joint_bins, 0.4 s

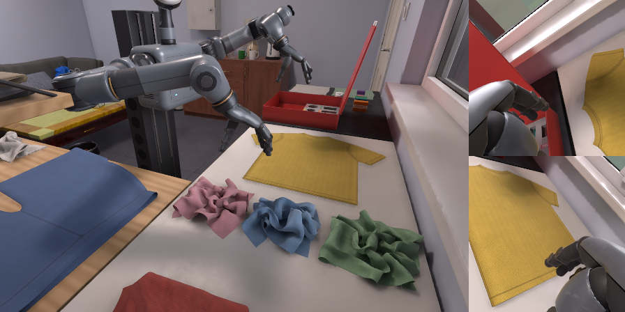R joints 37 85 -26 109 99 -66 -7, 567 -309 891, -7 1 -100, 77 64 -5, 96, tips 17 -13 122, 29 106 123, 6 107 125, -18 107 121. L joints 101 78 -76 108 -102 86 -107, 543 171 986, 0 0 -100, -93 -36 0, 96, tips 17 13 122, 29 -106 123, 6 -107 125, -18 -107 121. Torso joints 492. Base. Camera 853 -874 1199, -43 77 -47, 87 49 0

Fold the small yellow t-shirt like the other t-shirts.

144 115 117 137 128 130 111 255 128 128 128 128 128 128 128 128 128 128 128 128 128 128 128 129 128 128 129 255 128 128 128 128 128 128 128 128 128 128 128 128 129 128 128 128
